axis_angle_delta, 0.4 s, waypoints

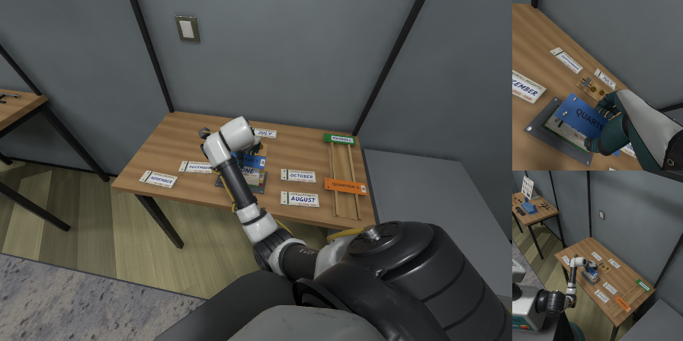R 507 -302 125, -2 1 -100, 73 -69 -2, 53, tips 15 13 125, 21 81 125, 4 81 126, -13 80 122, -28 77 109. Base. Head -34 49. Camera 70 -47 662, 52 -37 -77, -56 -83 2

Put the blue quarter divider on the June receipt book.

position: 0.0 0.1 -3.7; rotation: -0.10 0.99 0.00 0.8; gripper: 3.9; thumb: 0.0 0.4 0.0; index: 0.0 -0.2 0.1; middle: 0.0 -0.1 0.0; ring: 0.0 0.0 0.0; little: 0.0 0.0 0.0
base: 0.0 0.0 0.0
head: 0.1 0.0
